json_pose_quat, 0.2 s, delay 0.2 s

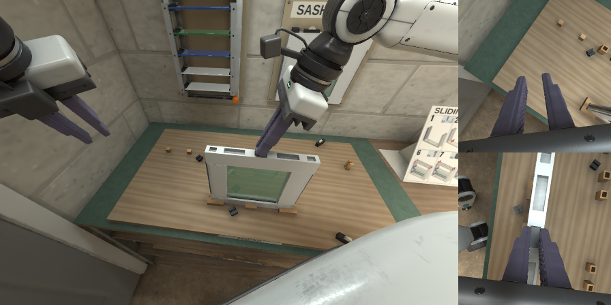R 375 -203 298, 15 26 -95, 88 -48 0, 13. L 480 131 363, 43 0 -90, 22 -97 11, 23. Base. Head -21 46. Camera 145 -29 567, 65 -25 -72, -36 -93 0
{"right": {"position": [0.375, -0.203, 0.298], "rotation": [0.077, -0.850, -0.505, -0.132], "gripper": 0.013}, "left": {"position": [0.480, 0.131, 0.363], "rotation": [0.028, 0.968, 0.119, 0.221], "gripper": 0.023}, "base": [0.000, 0.000, 0.000], "head": [-0.370, 0.800]}

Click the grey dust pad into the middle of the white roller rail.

{"right": {"position": [0.375, -0.203, 0.288], "rotation": [0.077, -0.850, -0.505, -0.133], "gripper": 0.000}, "left": {"position": [0.480, 0.131, 0.362]}, "head": [-0.368, 0.800]}
